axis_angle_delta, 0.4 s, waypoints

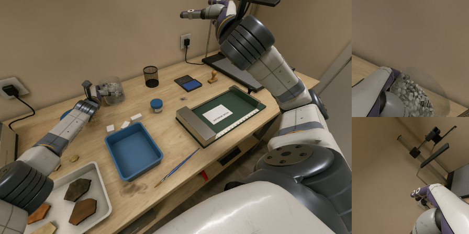R 488 -378 423, 98 19 -4, 19 -98 7, 96, tips 15 -12 123, 21 106 124, 4 106 125, -13 107 122, -28 104 102. L 813 -126 60, 31 -89 -34, -94 -33 -1, 96, tips 14 16 122, 21 -107 124, 4 -97 126, -13 -97 122, -28 -94 107. Camera 115 -45 516, 56 -39 -73, -57 -82 0

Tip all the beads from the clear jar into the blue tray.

right position: 0.0 0.0 0.0
left position: -0.3 0.1 3.0; rotation: 0.40 0.91 0.09 0.4; gripper: 8.8; thumb: 0.1 -4.3 0.6; index: -0.1 2.4 0.5; middle: 0.0 1.6 -0.1; ring: 0.0 0.5 0.0; little: 0.0 0.0 0.0
